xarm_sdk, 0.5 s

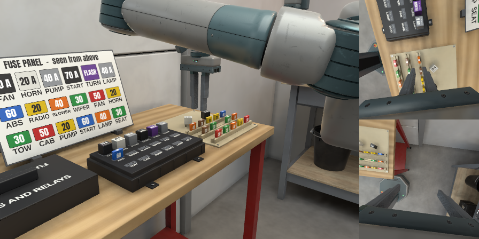R 412 -441 1155, 0 0 -100, 0 -100 0, 128. L 530 12 957, -1 0 -100, 100 2 -1, 25. Base. Camera -34 766 1212, 62 -72 -31, -76 -65 1
right.set_servo_cartesian([412.1, -441.0, 1154.8, -179.9, 0.1, 0.0])
right.set_gripper_position(850)
left.set_servo_cartesian([529.6, 11.6, 956.6, -179.6, -0.2, 91.0])
left.set_gripper_position(167)
base.move(0.0, 0.0, 0.0)

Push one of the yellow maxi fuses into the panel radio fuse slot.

right.set_servo_cartesian([412.1, -440.7, 1154.8, -179.9, 0.2, 0.0])
left.set_servo_cartesian([535.0, -56.0, 929.7, -179.9, 0.3, 91.0])
base.move(0.0, 0.1, 0.0)
